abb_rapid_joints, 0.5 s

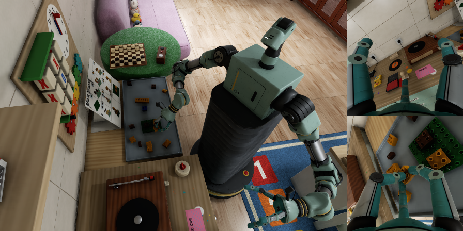R joints 15 49 -46 131 34 -96 -86, 457 -271 82, 68 -6 -73, -73 7 -68, 16, tips 0 -7 139, 21 4 144, -20 4 144. L joints -16 44 38 121 -91 55 -142, 449 379 348, 84 -53 -7, -53 -85 3, 142, tips 0 82 147, 71 -41 147, -71 -41 147. Torso joints 373. Base. Camera 802 335 1138, -36 -47 -80, -82 57 3
T_ROB_R: MoveAbsJ [15.4,49.2,-46.4,131.1,34.0,-95.9,-85.5], vmax, fine, tool0;
T_ROB_R: g_MoveTo 16.1;
T_ROB_R: Set_thumb [0.0,-6.6,138.8];
T_ROB_R: Set_index [20.6,4.3,143.6];
T_ROB_R: Set_middle [-20.3,3.6,143.8];
T_ROB_L: MoveAbsJ [-16.4,44.4,38.0,121.5,-91.0,54.5,-142.3], vmax, fine, tool0;
T_ROB_L: g_MoveTo 142.1;
T_ROB_L: Set_thumb [0.0,82.0,146.6];
T_ROB_L: Set_index [71.1,-41.0,146.5];
T_ROB_L: Set_middle [-71.1,-41.0,146.5];
Set_torso [373.1];
Set_base [0.0,0.0,0.0];

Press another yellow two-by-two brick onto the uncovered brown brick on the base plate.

T_ROB_R: MoveAbsJ [15.0,50.1,-41.1,122.8,34.1,-97.8,-76.5], vmax, fine, tool0;
T_ROB_R: g_MoveTo 1.3;
T_ROB_R: Set_thumb [0.0,-5.1,138.4];
T_ROB_R: Set_index [-13.4,-0.7,124.6];
T_ROB_R: Set_middle [13.7,-1.9,123.9];
T_ROB_L: MoveAbsJ [-16.4,44.4,38.1,121.5,-91.0,54.6,-142.3], vmax, fine, tool0;
Set_base [0.1,-0.1,0.0];
